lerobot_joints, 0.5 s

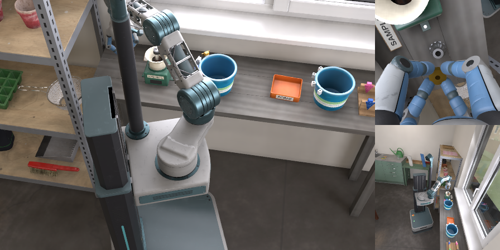R joints -52 -66 40 66 0 74 -66, -65 556 140, 0 0 -100, -100 -7 0, 22, tips 0 -20 156, 20 0 157, 0 21 156, -20 0 157. Torso joints 518. Base. Camera -66 -921 1494, 11 61 -79, 98 -19 -1
{"j1.pos": -52.4, "j2.pos": -65.6, "j3.pos": 39.9, "j4.pos": 66.5, "j5.pos": -0.1, "j6.pos": 73.5, "j7.pos": -65.9, "grip.pos": 14, "thumb_x.pos": 0.0, "thumb_y.pos": -19.9, "thumb_z.pos": 156.3, "index_x.pos": 20.5, "index_y.pos": 0.0, "index_z.pos": 156.9, "middle_x.pos": 0.0, "middle_y.pos": 20.9, "middle_z.pos": 156.3, "ring_x.pos": -20.4, "ring_y.pos": 0.0, "ring_z.pos": 156.5, "t1.pos": 517.6, "forward.pos": 0.0, "left.pos": 0.0, "turn_left.pos": 0.0}

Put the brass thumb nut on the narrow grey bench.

{"j1.pos": -62.0, "j2.pos": -59.2, "j3.pos": 47.4, "j4.pos": 63.0, "j5.pos": 0.3, "j6.pos": 69.6, "j7.pos": -19.3, "grip.pos": 4, "thumb_x.pos": 0.0, "thumb_y.pos": 10.4, "thumb_z.pos": 136.9, "index_x.pos": -26.4, "index_y.pos": 0.0, "index_z.pos": 118.0, "middle_x.pos": 1.0, "middle_y.pos": -24.0, "middle_z.pos": 119.4, "ring_x.pos": 24.5, "ring_y.pos": 0.0, "ring_z.pos": 118.6, "t1.pos": 517.6, "forward.pos": 0.3, "left.pos": 0.0, "turn_left.pos": 0.0}
